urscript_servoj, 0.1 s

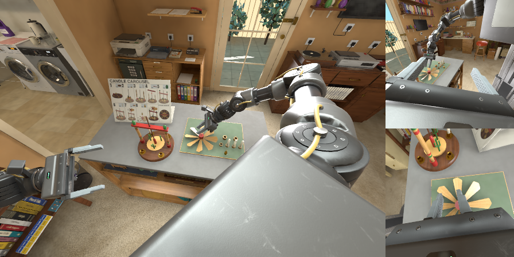R joints 70 73 -110 100 -16 6 -116, 490 -409 126, 43 48 -77, 75 -66 0, 32. L joints 60 43 -70 106 -34 45 -142, 427 53 368, -37 -93 -7, -88 37 -29, 110. Torso joints 925. Base. Head -39 50. Camera 110 -50 757, 50 -41 -76, -64 -77 0
servoj([1.2295, 1.2705, -1.9258, 1.7442, -0.2821, 0.1003, -2.0309]) # right
rq_move(180) # right
servoj([1.0529, 0.7439, -1.2270, 1.8432, -0.5861, 0.7812, -2.4725]) # left
rq_move(0) # left
set_torso([0.925])
set_base([0.000, 0.000, 0.0000])
set_head([-0.6889, 0.8703])

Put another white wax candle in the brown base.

servoj([1.1879, 1.4005, -1.9352, 1.8007, -0.2417, 0.1259, -2.0796]) # right
servoj([1.0530, 0.7441, -1.2267, 1.8445, -0.5860, 0.7798, -2.4721]) # left
set_base([0.000, 0.000, -0.0001])
